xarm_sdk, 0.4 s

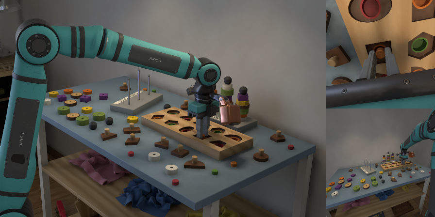R 722 -2 866, 0 0 -100, 90 43 0, 19. Camera 119 -1397 1512, 29 89 -34, 95 -31 1
arm.set_servo_cartesian([722.1, -2.0, 865.5, -179.9, -0.2, 115.3])
arm.set_gripper_position(146)

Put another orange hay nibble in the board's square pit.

arm.set_servo_cartesian([721.8, -1.8, 860.8, -180.3, 0.0, 115.3])
arm.set_gripper_position(262)
